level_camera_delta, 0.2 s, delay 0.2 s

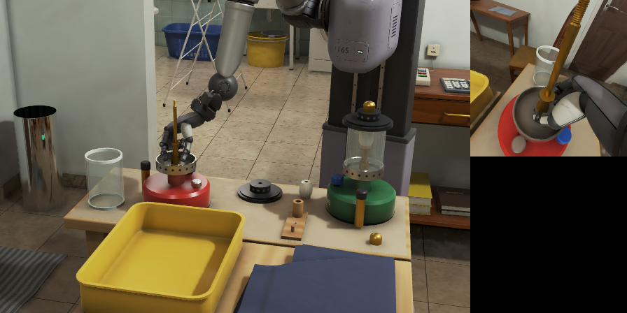R -132 596 1486, -9 84 -53, -93 11 34, 18, tips 13 18 104, 13 61 106, 5 36 62, -9 33 56. Base. Camera 720, 1 37 93, 100 -2 0

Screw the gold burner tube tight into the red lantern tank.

R501501500499490500500t500500500i500500500m500500500r500500500 B500500500
